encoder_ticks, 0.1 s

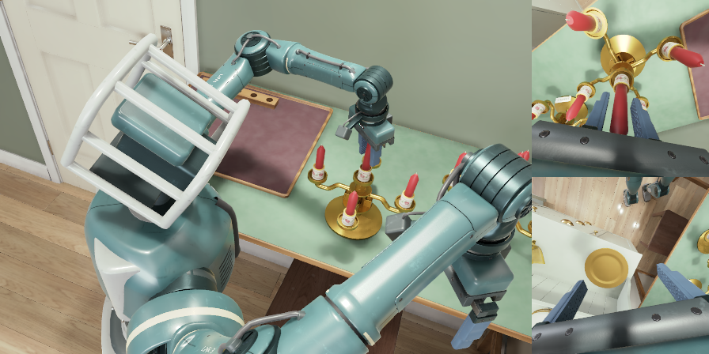R joints -13 145 42 74 -39 115 -157, 372 -305 473, 0 0 -100, 0 100 0, 110. L joints 113 42 -96 94 98 -94 66, 506 207 227, 17 4 -99, -24 97 0, 34. Torso joints 466. Base. Camera 58 -603 1040, 17 68 -71, 98 -20 4
1901,3694,2521,2885,1605,3357,263,110,3330,2524,961,3116,3169,973,2795,34,466,0,0,2048

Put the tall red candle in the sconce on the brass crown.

1901,3694,2521,2885,1605,3357,263,110,3336,2521,965,3110,3173,965,2792,34,466,0,0,2048
